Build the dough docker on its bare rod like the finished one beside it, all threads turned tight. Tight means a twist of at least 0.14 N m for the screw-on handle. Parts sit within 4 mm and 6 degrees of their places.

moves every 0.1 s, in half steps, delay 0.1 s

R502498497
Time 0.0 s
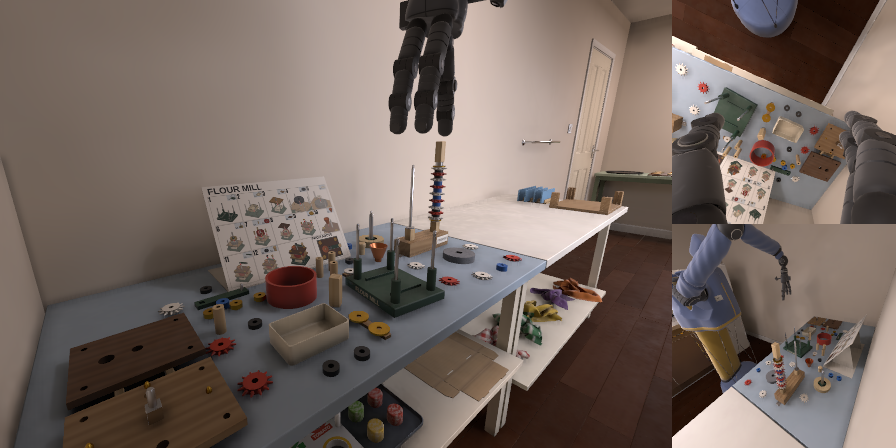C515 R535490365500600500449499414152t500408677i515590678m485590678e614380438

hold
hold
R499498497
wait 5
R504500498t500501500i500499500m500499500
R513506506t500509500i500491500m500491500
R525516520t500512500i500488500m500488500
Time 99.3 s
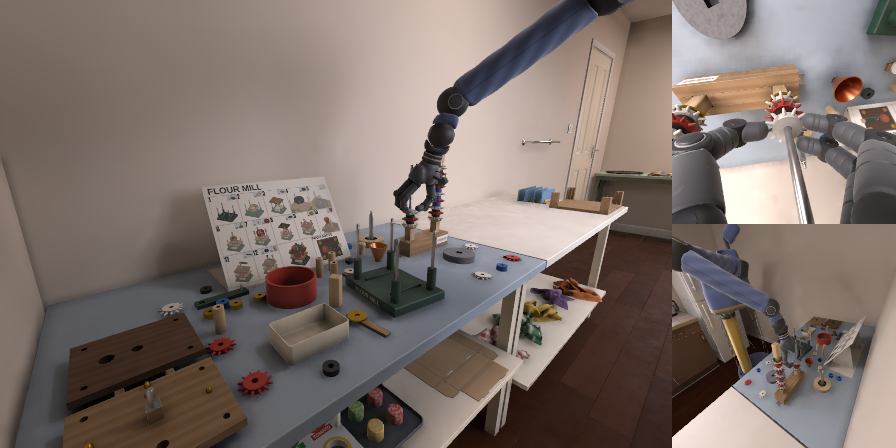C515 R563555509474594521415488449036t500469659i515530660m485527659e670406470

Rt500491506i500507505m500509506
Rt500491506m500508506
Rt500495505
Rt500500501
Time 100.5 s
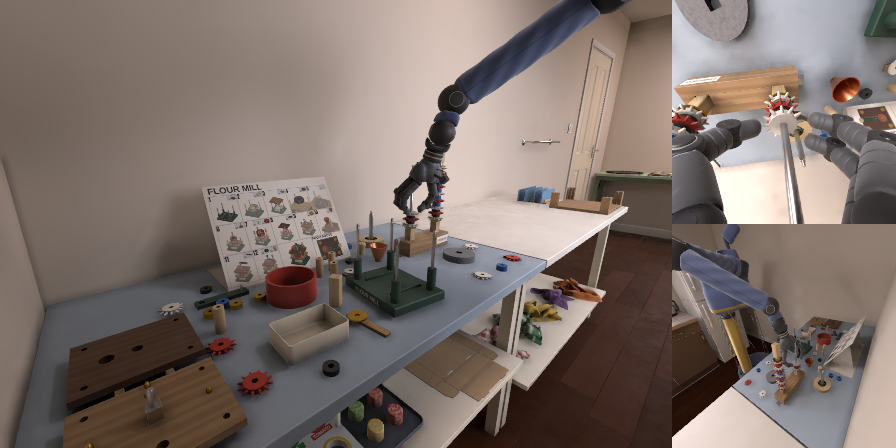C515 R564553508475594521415488449055t500461664i515538665m485537665e672405469

R549496422497506498500t500509495i500495498m500496498
R562500409490512493500t500505498e530490484
R580510412483520489500t500499499i500498498m500498498
R596524423477530484500t500504498i500497497m500497497
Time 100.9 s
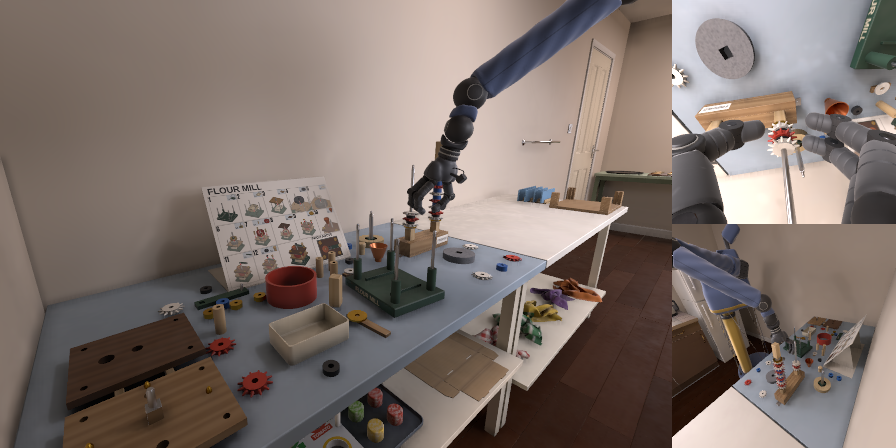C515 R576552490478596518412489455045t500467661i515534663m485534663e681401464

R605538439474536482500t500500498m500498498e505498496
R610548452473540479500t500502498i500495499m500495499e502508501
R611556462479540481500t500503499m500496500e507516500
R609560465484540484500t500508498i500497499m500497499e513522499
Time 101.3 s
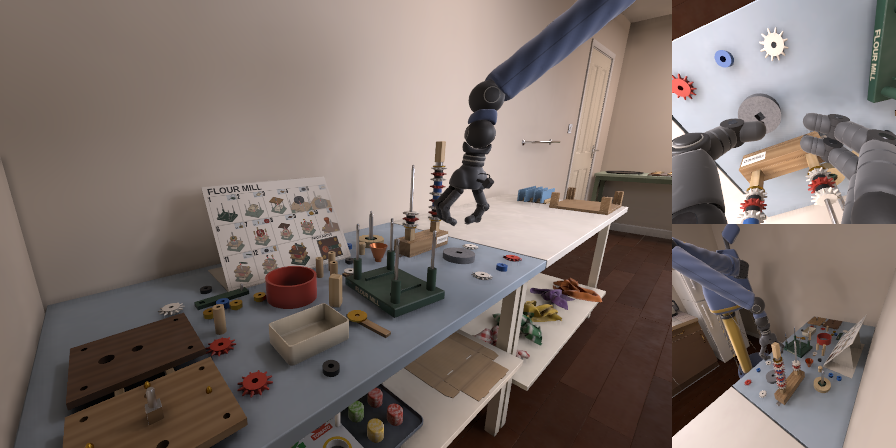C515 R596560479492599507403493478041t500467659i515531660m485531660e684400463

R601560465490534490500t500513495i500493497m500493497e527528492
R590554467496528495500t500501500i500499500m500498500e539530485
R573546475499520497500t500502499i500495499m500495499e520520492
R551538482500512500500t500494503i500503502m500503502e483496508
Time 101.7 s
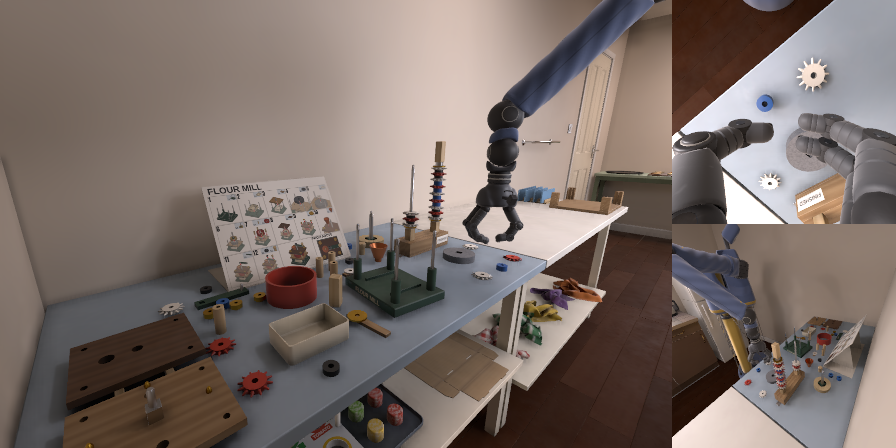C515 R618573472499600500400499503025t500477656i515525658m485525658e691405460

R527528489500506500500e474494514
R506520495
R499512497
R501506498
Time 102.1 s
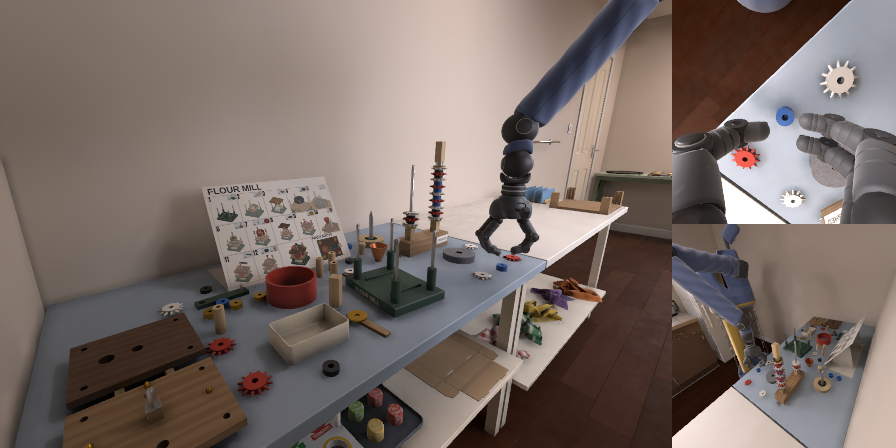C515 R625580470499600500400499509033t500471658i515527660m485527660e689405461

R501502498
hold
hold
hold
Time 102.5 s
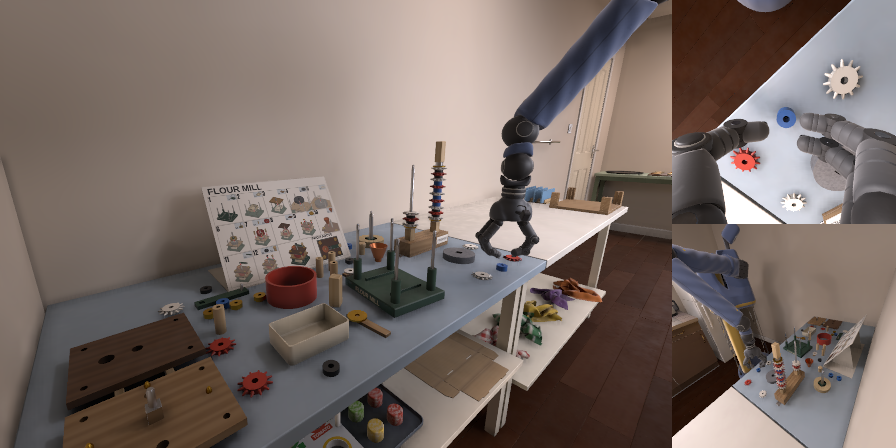C515 R626581470499600500400499509034t500471658i515527660m485527660e689405461

hold
hold
R497498498
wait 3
R498510499t500501500i500499500m500499500
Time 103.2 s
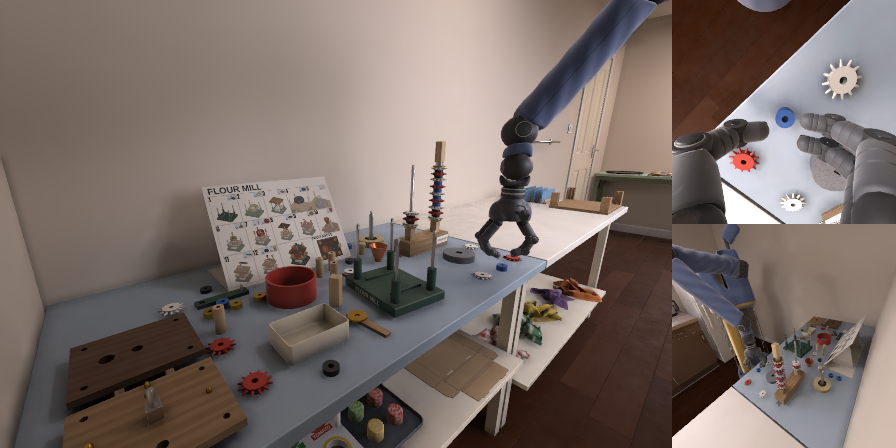C515 R625581470499600500400499509034t500471658i515527660m485527660e689405462

R498524499
R498534499
R498536499t500501500i500499500
R497532498e487534513
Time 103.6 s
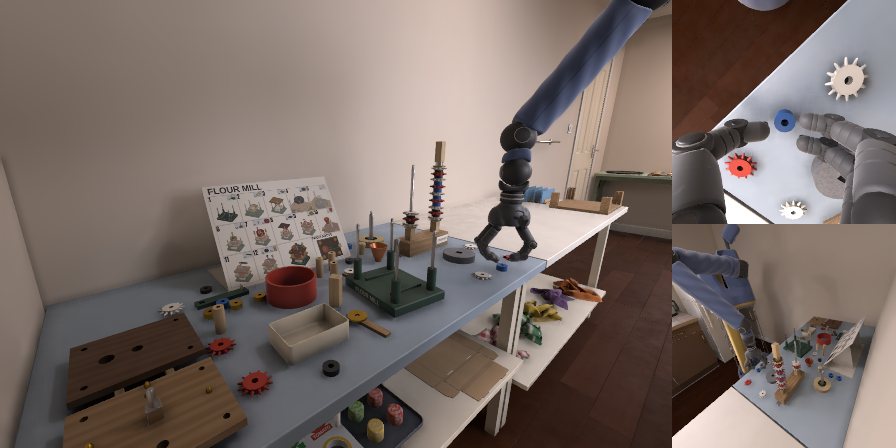C515 R625587470499600500400499509032t500472658i515527660m485527660e686410464

R499524497e489532509
R499514497e490522508
R499506497e491514506
Re495508504
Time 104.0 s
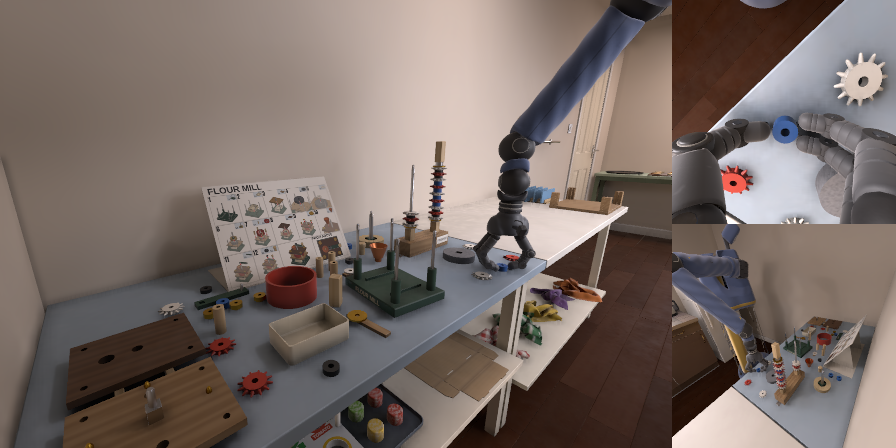C515 R625592470499600500400499509031t500472658i515526660m485526660e686414465

hold
Rt500504500i500495500m500495500
hold
Rt500504500i500495500
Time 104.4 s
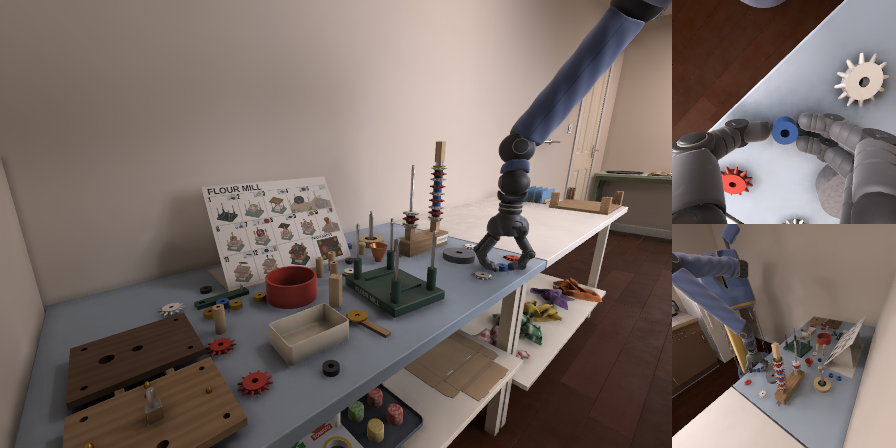C515 R625592470499600500400499509030t500473658i515525660m485526660e686414465

Rt500503500i500495500m500495500
Rt500503500
Rt500503500i500497500m500496500
Rt500499500i500500499m500500499
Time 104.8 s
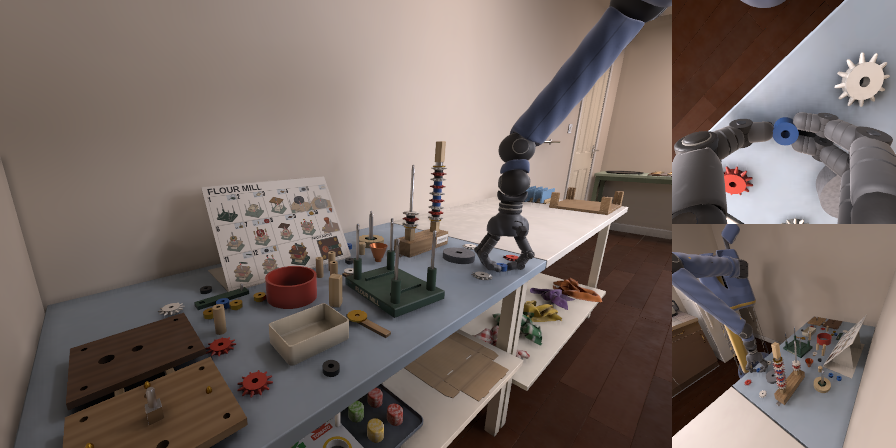C515 R625592470499600500400499509020t500477659i515520660m485520660e686414465

Rt500501499i500499499m500499499
hold
Rt500503499i500497500m500497500
hold
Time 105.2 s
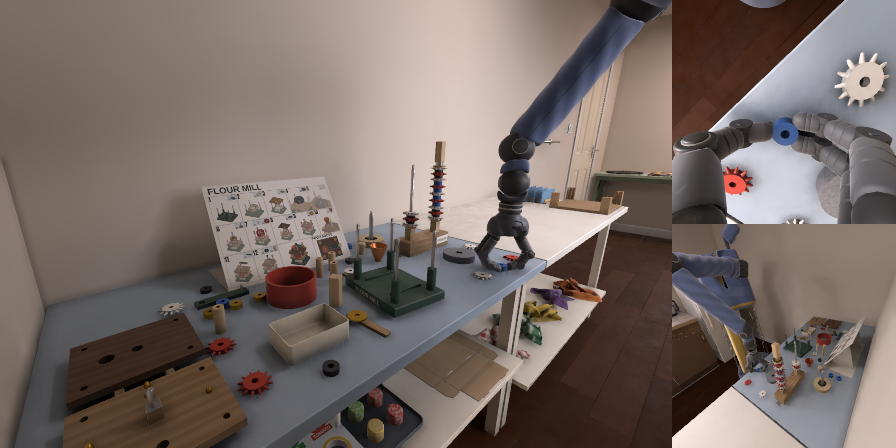C515 R625592470499600500400499509020t500477658i515519660m485520660e686414465

Rm500497499
Rt500503499i500497499
hold
R499496497
R499494497
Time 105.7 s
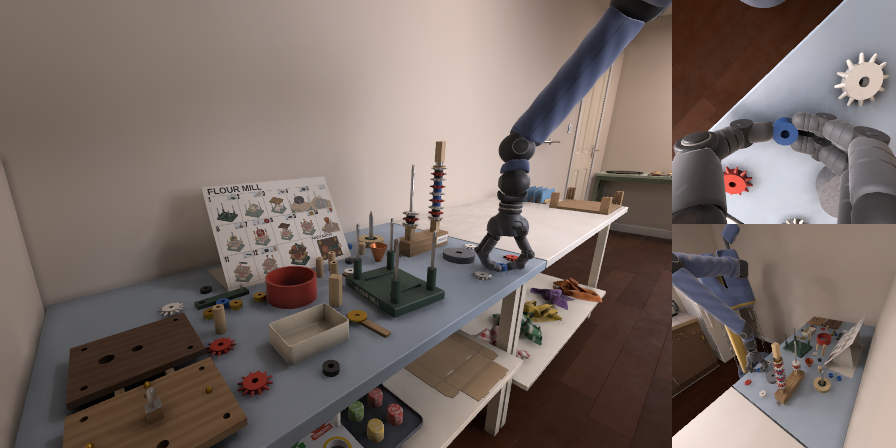C515 R625592470499600500400499509019t500477658i515518660m485519660e686414465

R498492499
R497482498
R498466496
R497454498e502474494
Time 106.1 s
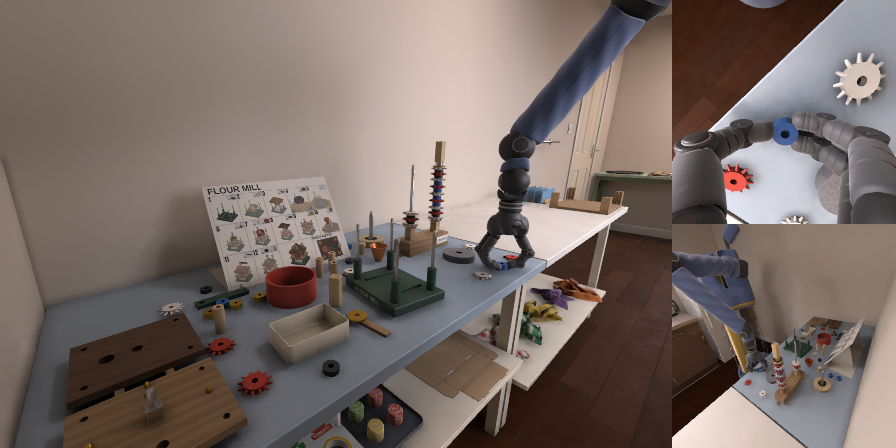C515 R625591470499600500400499509019t500477658i515518660m485519660e686412464

R491446503500498500500e503472492
R478438511500494500500e496466495
R463426518500492500500e480458501
R450414524500488500500e474452502
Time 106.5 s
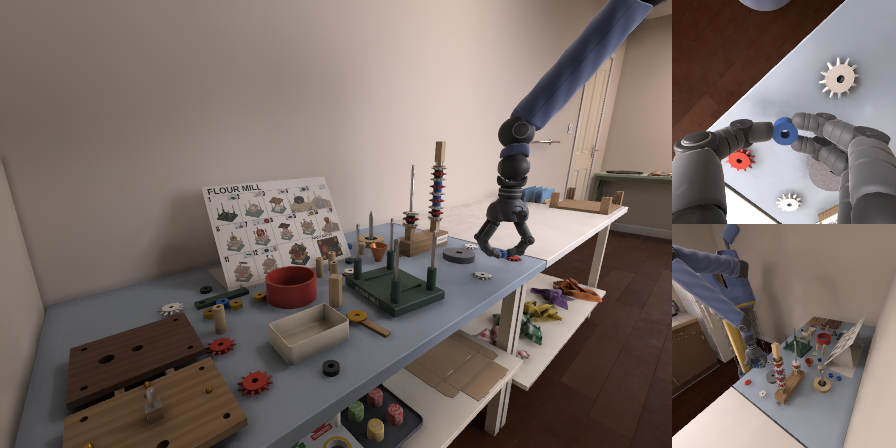C515 R622578472499600500400499506019t500477658i515518660m485519660e686402462

R441404530500484500500e473450501
R434398532500480500500e471446500
R432394536500478500500e466450501
R431392537500476500500e467450499
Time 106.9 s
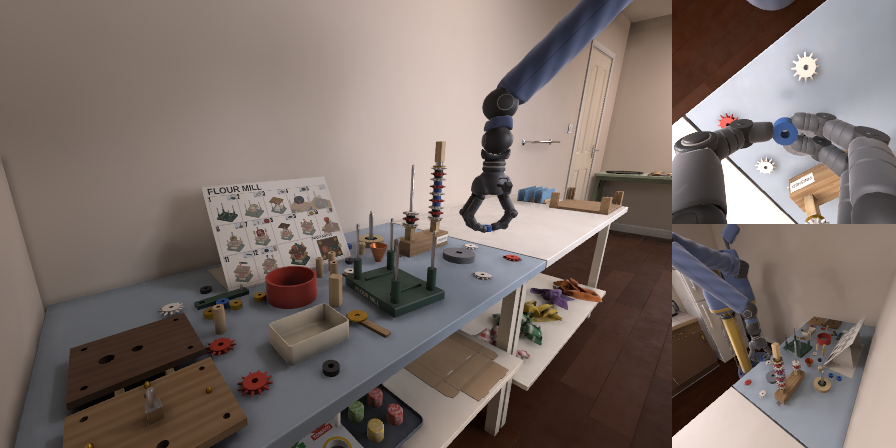C515 R611560477499600500400499496019t500477658i515518660m485519660e683392461

R430392539500474500500e466458501
R428394541500474500500
R427396542500474500500
R425398543500476500500
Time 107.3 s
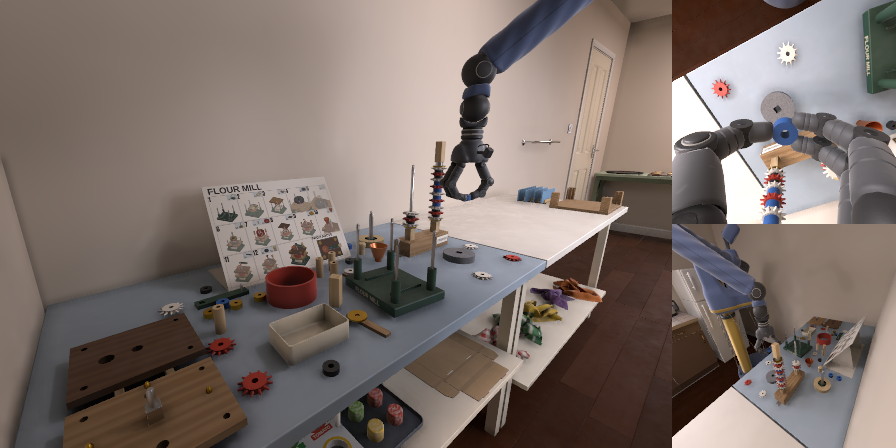C515 R597538486500600500403500478019t500477658i515518660m485519660e677381460

R423400545500476500500e451470508
R420406550500478500500e445480513
R418416556500480500500
R419434558500482500500
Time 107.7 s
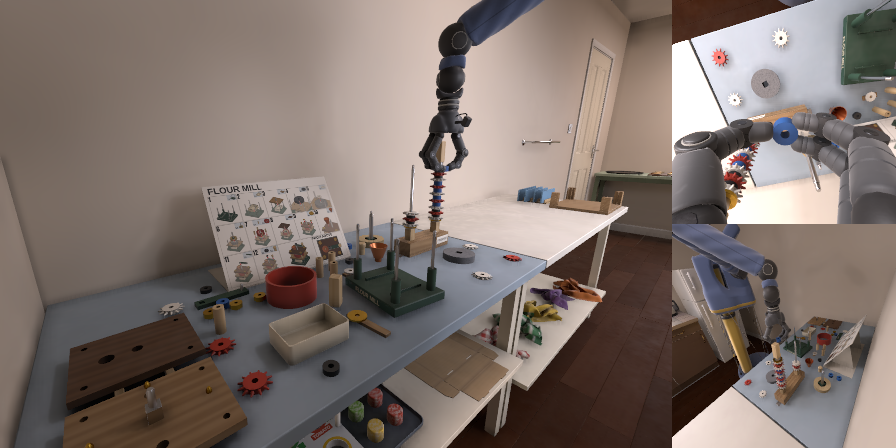C515 R581517496500600500408500461019t500477658i515518660m485519660e668373460

R424452557500486500500
R437470546500490500500
R457484531502494501500
R478492519
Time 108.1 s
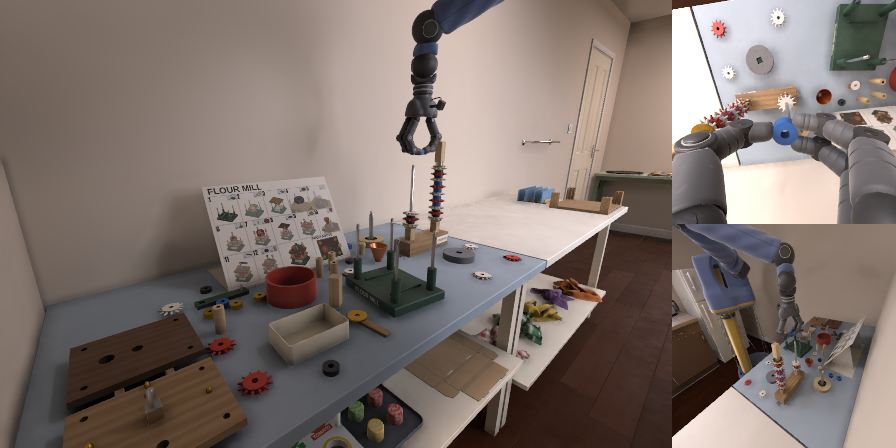C515 R566506507500600499413500452019t500478658i515518660m485519660e655371464

R488494511
R494496505
R496496502
hold
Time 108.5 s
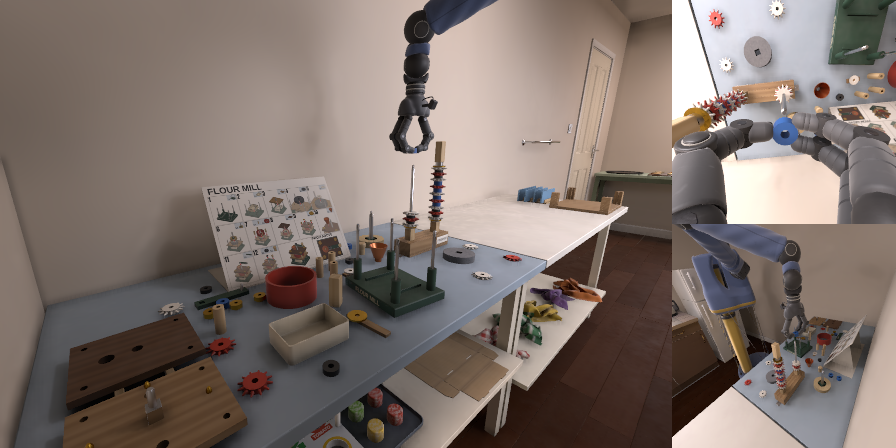C515 R562506510500600500413500451019t500478658i515518660m485519660e651372465

hold
hold
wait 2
R502498497
hold
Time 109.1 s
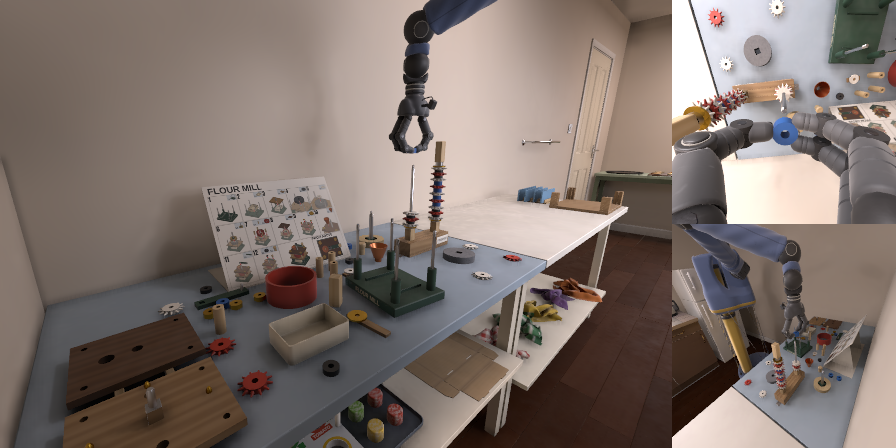C515 R562506511500600500413500451019t500478658i515518660m485519660e651372465

hold
hold
R503510495t500502500
R504522491
R506530487502500501500
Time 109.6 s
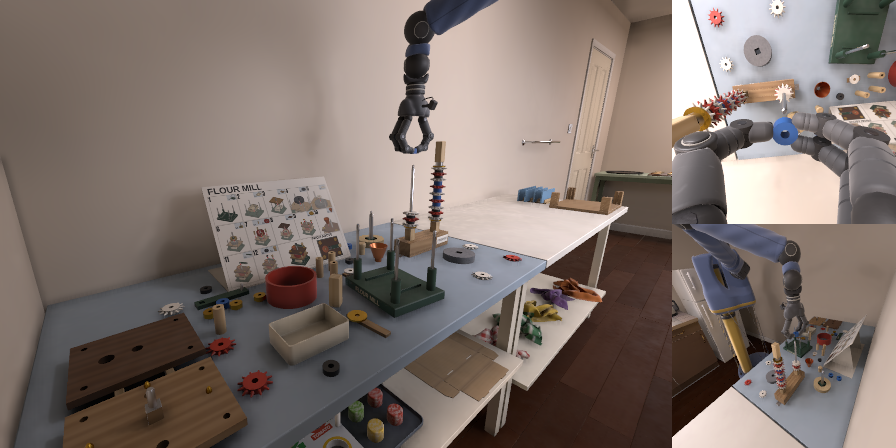C515 R562506511500600500413500451019t500477658i515518660m485519660e651372465

R506530487501500503500t500502499i500498499m500498499
R504528491
R503524495
R499522497
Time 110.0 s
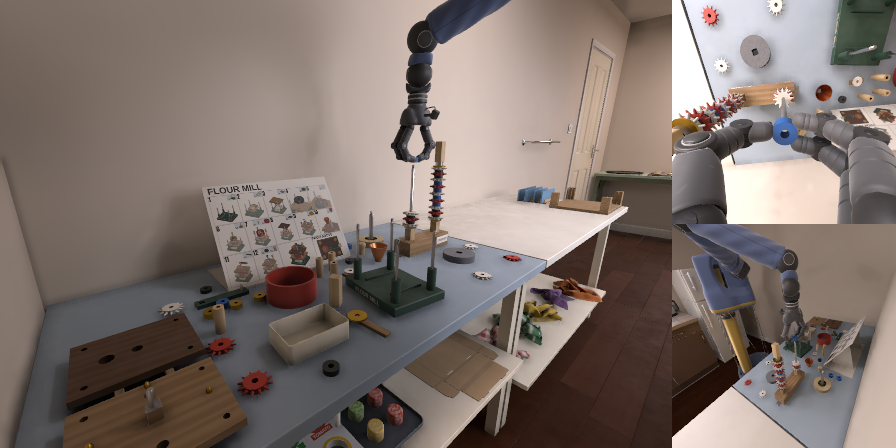C515 R563514509499600500413499451019t500477659i515518660m485519660e652375466

R499522497t500501500
R499520497
R499518497e490522510
R501512498e493520510
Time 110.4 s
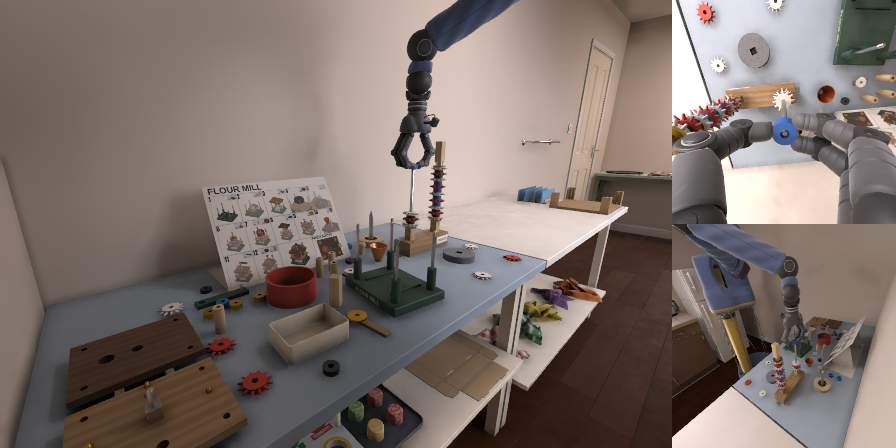C515 R563519509499600500413499451019t500477659i515518660m485519660e651377467

R502508497502500501500
R502508497509500508500
R501514496516500516500
R502516497519500522500
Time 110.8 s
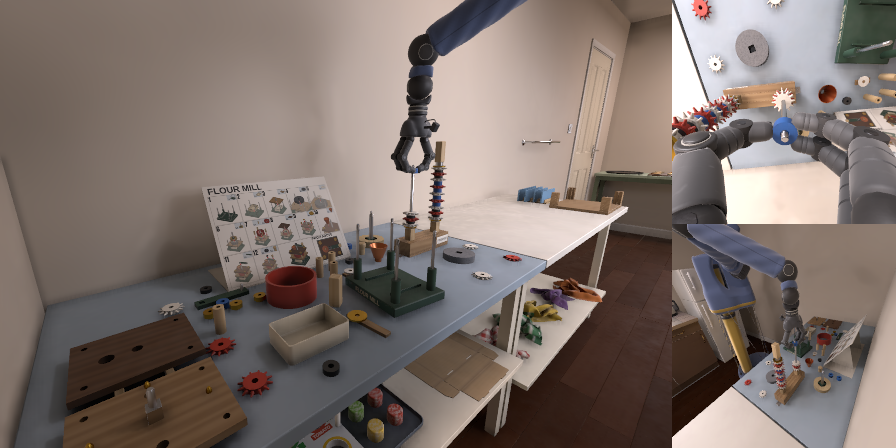C515 R563522509495600504413497451019t500477659i515518660m485519660e656379467

R502518497521500526500
R502522497522500525500
R501528496519500522500
R499546497
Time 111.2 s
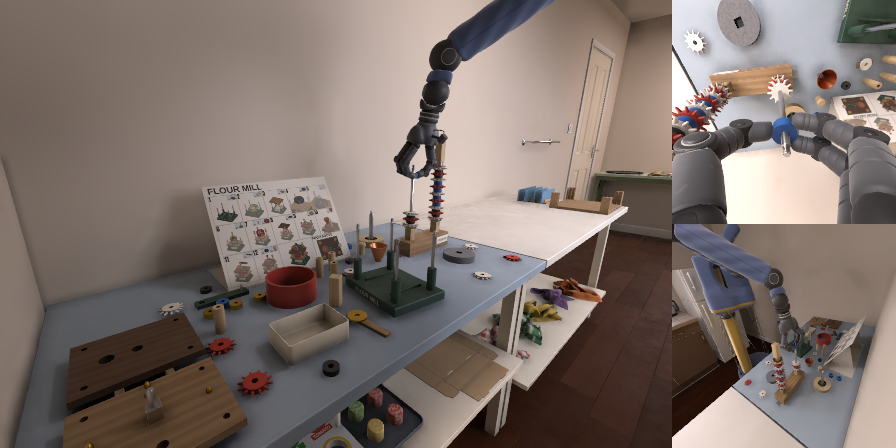C515 R563526509480597516414491450019t500477659i515518660m485519660e666381465

R499562497504500505500e492544519
R497572498e479548524
R497572498e474546524
R499564497
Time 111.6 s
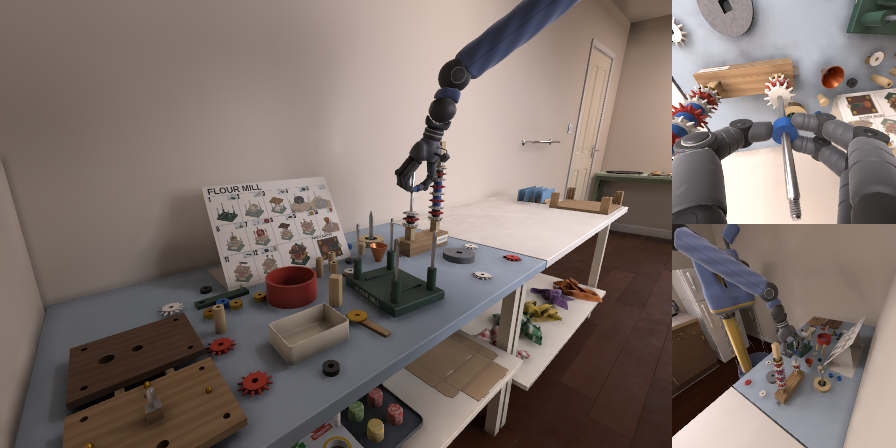C515 R563541509475595520415488449019t500477659i515518660m485519660e666391468

R501556496
R501540496
R501526496
R501512498
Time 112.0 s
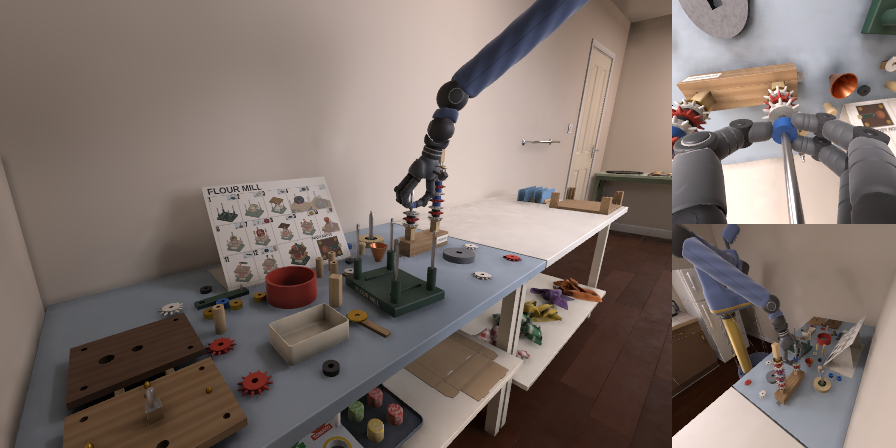C515 R563552509475595521415488449019t500477659i515518660m485519660e662395470

R499504497i500499500m500499499
R499500497t500501500i500499500m500499500
Rt500499500i500501500m500501500
Rt500497500i500502500m500502500
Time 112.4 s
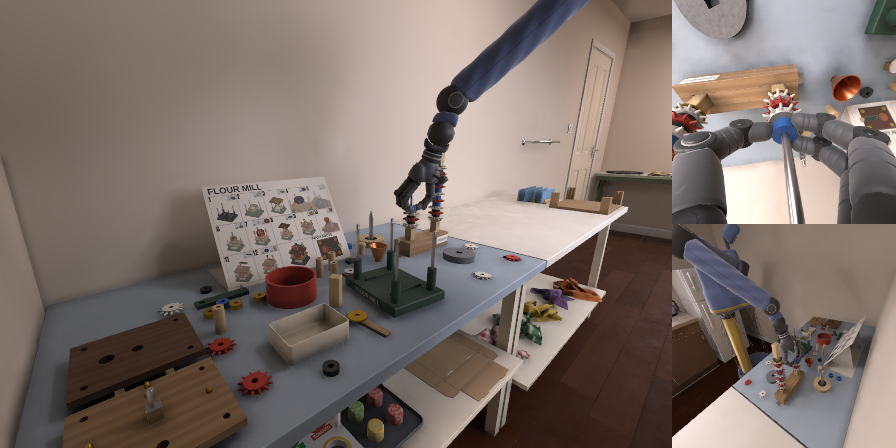C515 R563553509475594521415488449020t500477659i515518660m485520660e662396471

Rt500496500i500504500m500504500
Rt500495500i500505500m500505500
Rt500492501i500509500m500507500
Rt500496500
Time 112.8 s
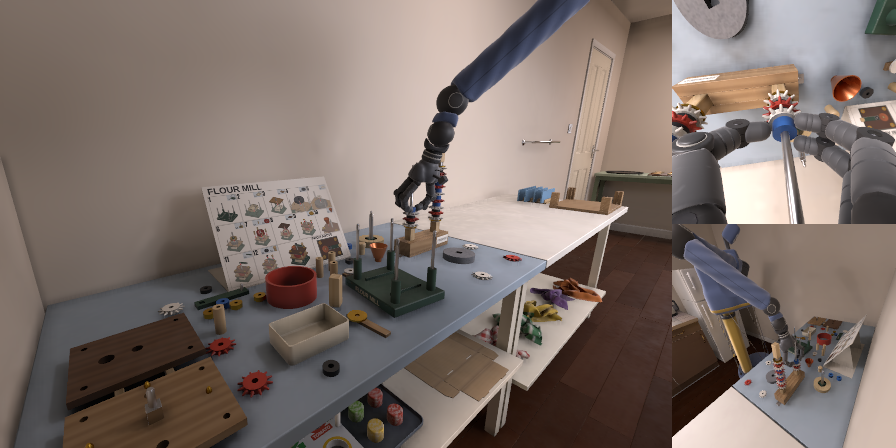C515 R563554509475594521415488449028t500472659i515522660m485524660e662396471

hold
Rt500501499
hold
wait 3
R503486492
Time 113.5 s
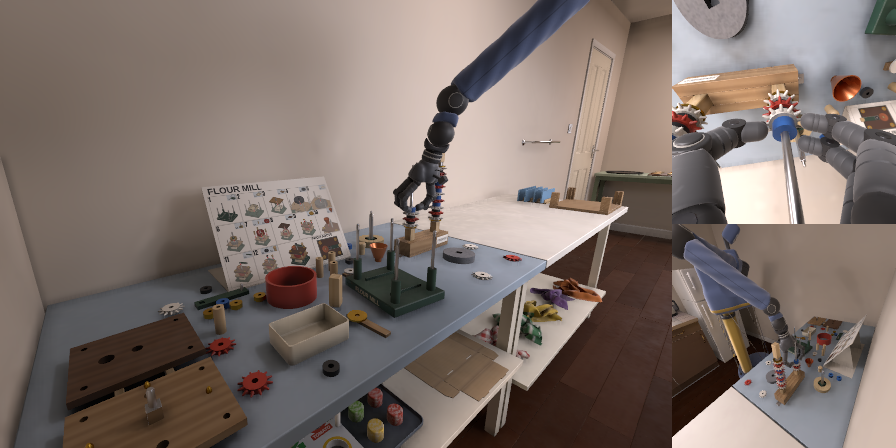C515 R563554509475594521415488449036t500470658i515528660m485528660e662396471

R509478484
R518480466
R528488452t500497500i500504500m500504499e523496491
R537494438498500499500t500493503i500508503m500508502e527494489
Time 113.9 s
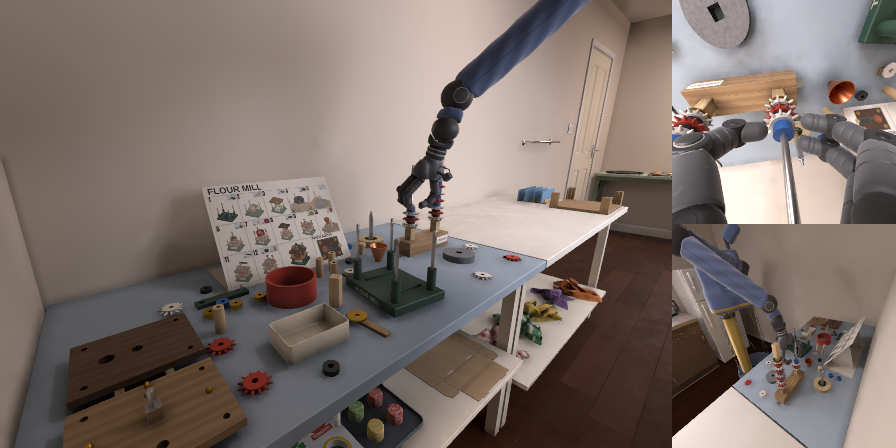C515 R566551504475594521415488449036t500470658i515528660m485528660e665393469

R547498431497500498500e525494488
R566508436494500491500e520488489
R584518448487500487500e511486491
R598528463484500481500e501488496
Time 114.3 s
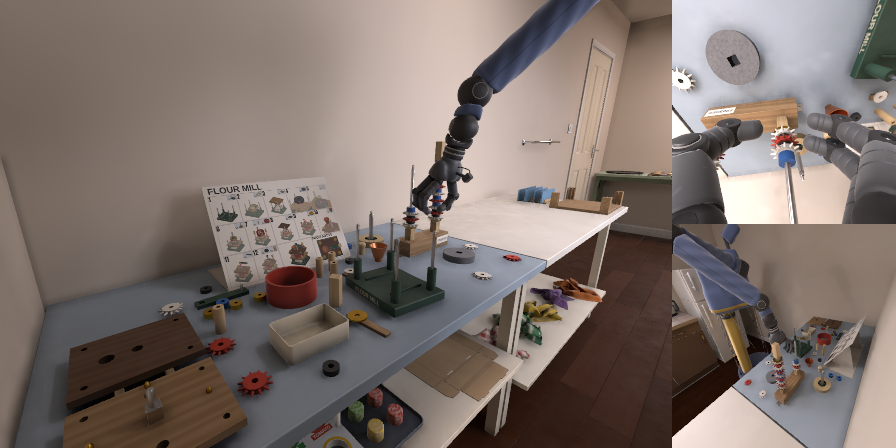C515 R578552491478596518414490450050t500463661i515536663m485536662e672390466

R607534474481500478500e493490500
R613536488481502478500e486494503
R615538499483502479500e484500506
R614540507487502484500e491508506
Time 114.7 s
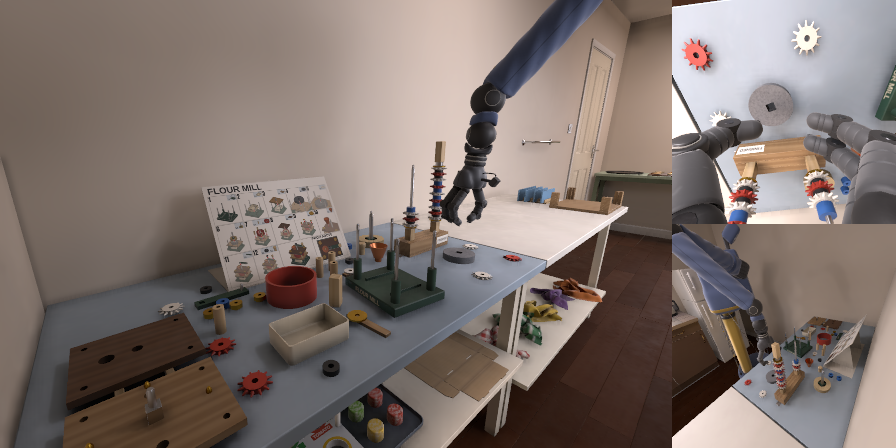C515 R602560487493600506413497451051t500463661i515536663m485536662e673387464

R613544509491502489500e505514503
R613546509495502494500e517522500
R610546510e527526496
R599544507501502498500e529528496
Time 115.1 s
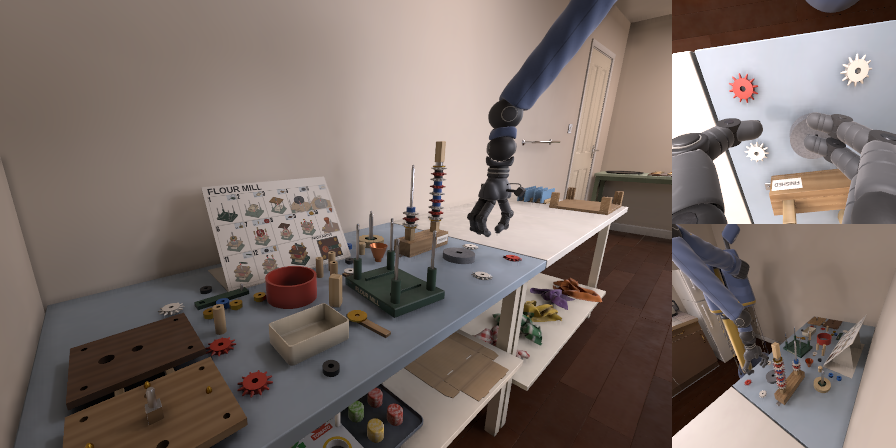C515 R626570489499600499412499452051t500463661i515536663m485536662e675388463

R586538505e527528496
R564532502
R545526502
R522520500
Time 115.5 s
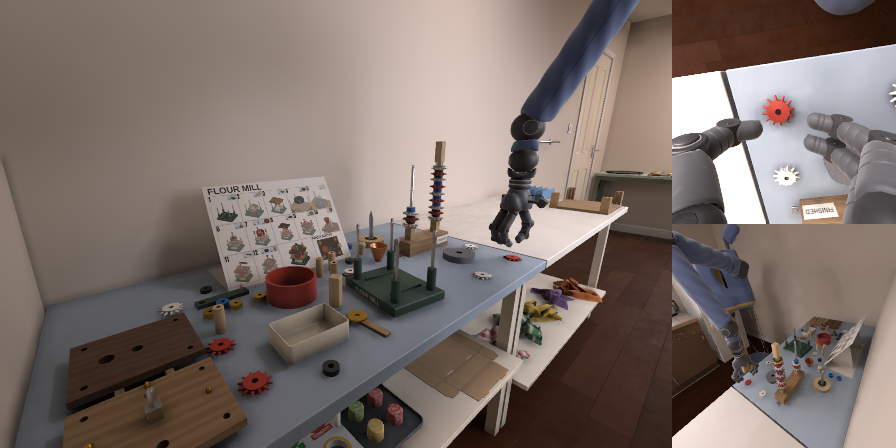C515 R643579491499600500412499453051t500463661i515536663m485536662e682392462

R506514499
R499508497
R498504496
R499502497
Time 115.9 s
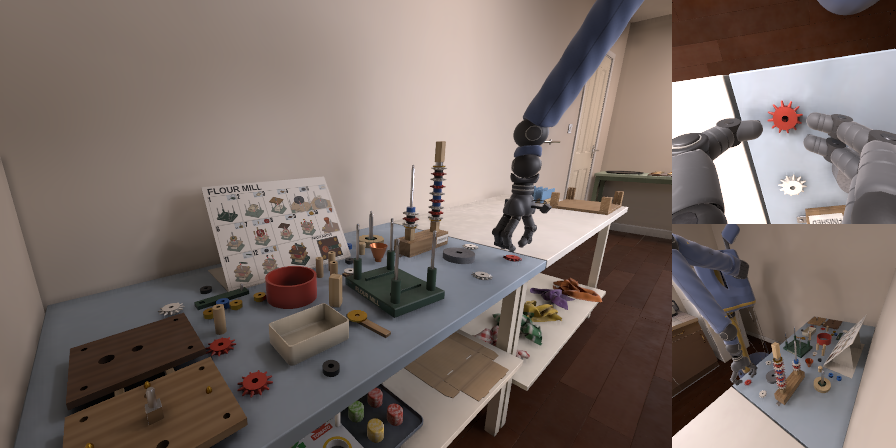C515 R645582491500600500412500453051t500463661i515536663m485536662e682395462

hold
R498498499
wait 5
R497498498
hold
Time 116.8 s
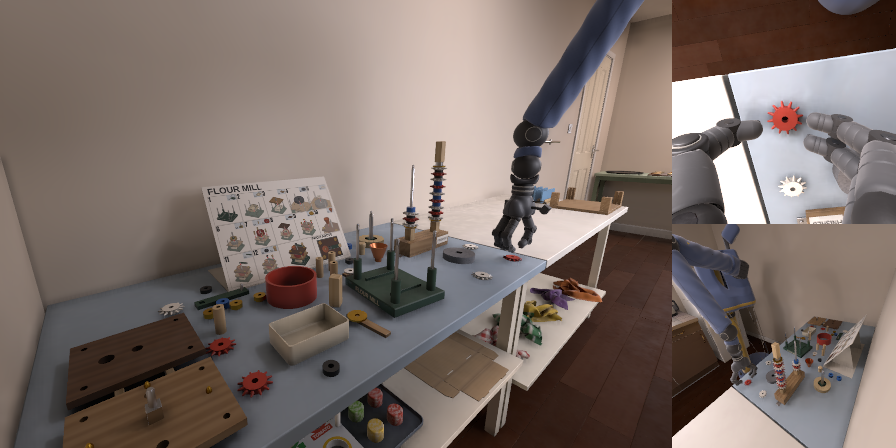C515 R645582491500600500412500453051t500463661i515536663m485536662e682396463

hold
hold
R498508499500502500500t500501498i500499498m500499498
R498520499
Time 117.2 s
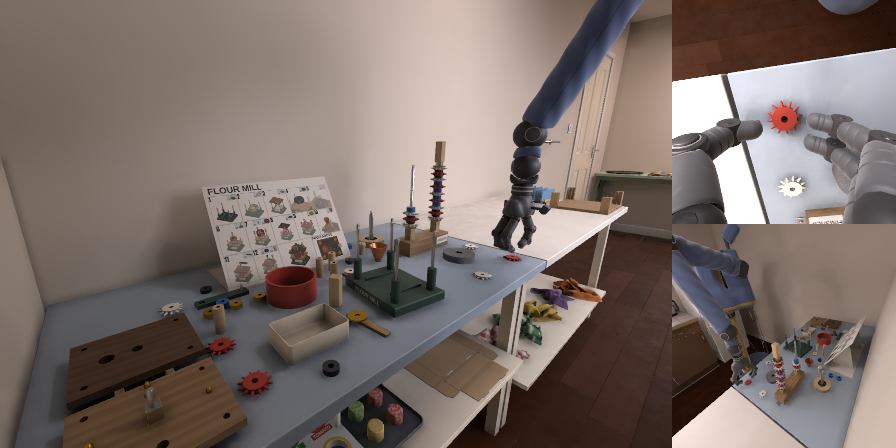C515 R644583491500600500412500453051t500463661i515536663m485536662e682396463

R498528499500502500500m500499499
R498528499500502500500
R497524498500502500500
R499516497
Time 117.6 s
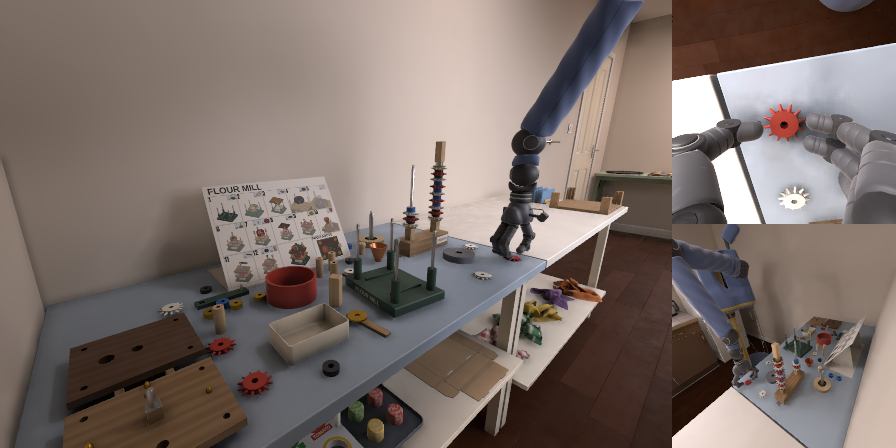C515 R644589491500600500411499455049t500464659i515535661m485535661e681401465

R499508497501502498500
R499504497
hold
R498498499
